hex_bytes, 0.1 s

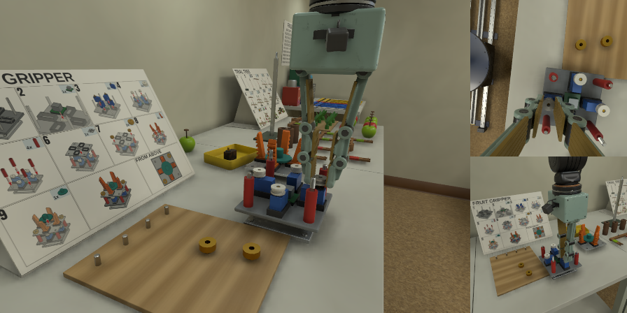R 150 167 445, 0 100 0, -89 0 46, 22. Base. Camera 278, 1 31 95, 100 -2 0

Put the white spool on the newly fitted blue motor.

7FF801818800800800FFF800800800
